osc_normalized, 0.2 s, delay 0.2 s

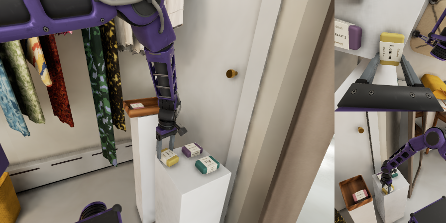R 522 247 657, -1 6 -100, -98 -21 0, 54. Camera 280 -227 1070, 43 82 -38, 89 -45 3

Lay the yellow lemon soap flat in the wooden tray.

[0.005, 0.007, 0.242, 0.003, -0.004, -0.043, -0.13]
